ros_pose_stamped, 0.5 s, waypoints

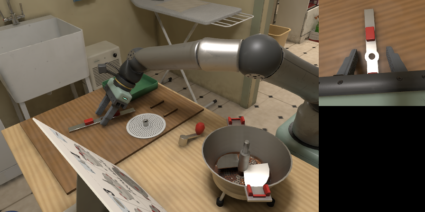R 595 -460 887, 66 -17 -74, -26 -97 0, 55. Camera 861 205 1390, -50 -65 -57, -77 64 -7
pose: {position: {x: 0.5947, y: -0.4605, z: 0.8867}, orientation: {x: 0.924, y: -0.121, z: 0.361, w: 0.046}}
gripper: {position: 0.0552}

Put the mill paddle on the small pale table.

pose: {position: {x: 0.5675, y: -0.4108, z: 0.9258}, orientation: {x: 0.927, y: -0.090, z: 0.363, w: 0.034}}
gripper: {position: 0.0476}
